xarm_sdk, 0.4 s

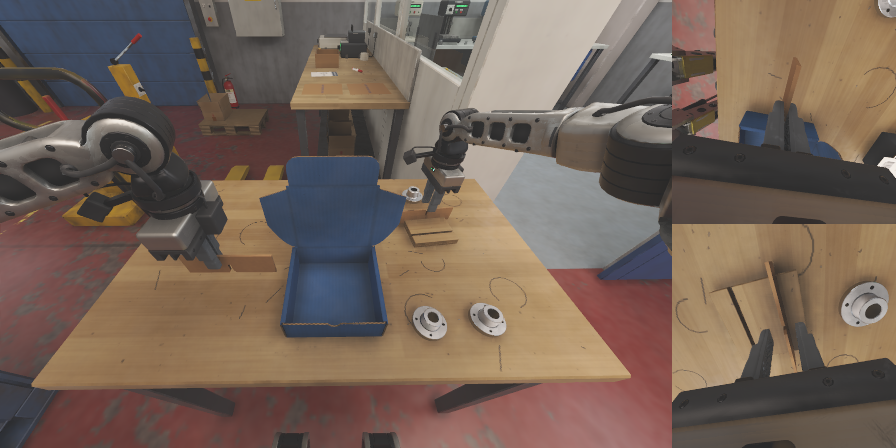R 595 -255 74, 0 1 -100, 99 12 0, 28. L 344 203 161, 0 0 -100, 100 1 0, 3. Base. Head 0 45. Camera 121 0 466, 71 0 -71, 0 -100 0
right.set_servo_cartesian([595.4, -255.2, 74.3, 179.9, -0.3, 96.7])
right.set_gripper_position(219)
left.set_servo_cartesian([344.1, 203.0, 160.6, 180.0, 0.0, 90.6])
left.set_gripper_position(22)
base.move(0.0, 0.0, 0.0)
head.move(0.0, 44.9)

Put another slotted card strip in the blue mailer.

right.set_servo_cartesian([594.9, -255.0, 38.9, 179.9, 0.2, 97.2])
left.set_servo_cartesian([343.9, 203.1, 160.6, 180.1, 0.1, 90.6])
left.set_gripper_position(2)
base.move(-0.1, 0.0, 0.0)
